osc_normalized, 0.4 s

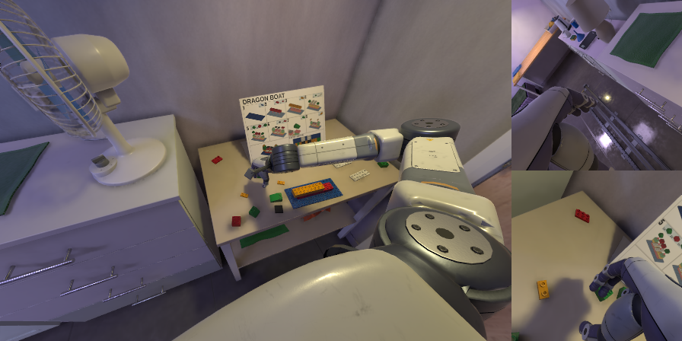R 474 -261 79, 0 0 -100, 100 -2 0, 42, tips 15 18 124, 24 76 125, 6 76 125, -10 41 66, -21 39 59. L 323 241 522, -5 4 -100, -45 -89 -2, 96, tips 15 12 123, 21 -106 124, 4 -106 125, -13 -107 122, -28 -104 102. Base. Head -29 48. Camera 119 -39 601, 58 -33 -75, -49 -87 0

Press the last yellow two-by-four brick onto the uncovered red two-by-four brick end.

[0.004, -0.041, 0.002, -0.002, 0.000, -0.056, 0.02, 0.000, -0.021, -0.004, 0.000, 0.023, 0.000, 0.000, 0.025, 0.000, 0.000, 0.000, 0.000, 0.000, 0.000, 0.000, 0.000, 0.000, 0.000, 0.000, 0.000, 0.000, -1.00, 0.000, 0.000, 0.000, 0.000, 0.000, 0.000, 0.000, 0.000, 0.000, 0.000, 0.000, 0.000, 0.000, 0.000, 0.000, 0.000, 0.000, 0.000, 0.000, 0.000]
